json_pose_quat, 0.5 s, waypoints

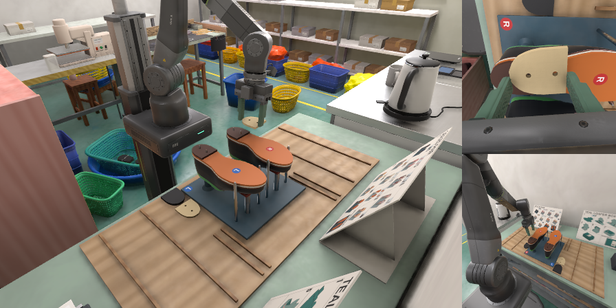R 445 55 214, 2 -14 -99, 99 11 0, 67. Base. Camera 997 -575 650, -59 58 -56, 71 70 -3
{"arm": {"position": [0.445, 0.055, 0.214], "rotation": [0.054, 0.665, 0.743, -0.048], "gripper": 0.067}, "base": [0.000, 0.000, 0.000]}

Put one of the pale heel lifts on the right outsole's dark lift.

{"arm": {"position": [0.403, 0.019, 0.204], "rotation": [0.049, 0.706, 0.705, -0.052], "gripper": 0.064}}
